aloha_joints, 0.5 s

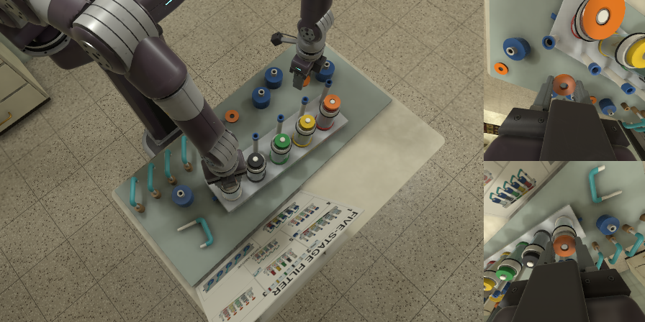R joints -13 59 19 77 0 23 39, 494 -87 1020, 1 0 -100, -44 -90 0, 41. L joints 13 53 25 95 -1 8 2, 413 271 1008, 0 0 -100, 24 -97 0, 42. Torso joints 976. Base. Camera 716 -197 1854, -27 19 -95, 67 74 -4
[0.225, 0.921, 0.434, 1.650, -0.021, 0.136, 0.036, 0.45, -0.230, 1.037, 0.335, 1.350, -0.001, 0.410, 0.686, 0.43, 0.976, 0.000, 0.000, 0.000]

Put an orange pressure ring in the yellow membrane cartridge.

[0.026, 0.972, 0.288, 1.454, -0.003, 0.429, 0.013, 0.34, -0.231, 1.035, 0.336, 1.352, 0.000, 0.408, 0.686, 0.33, 0.976, 0.000, 0.000, 0.000]
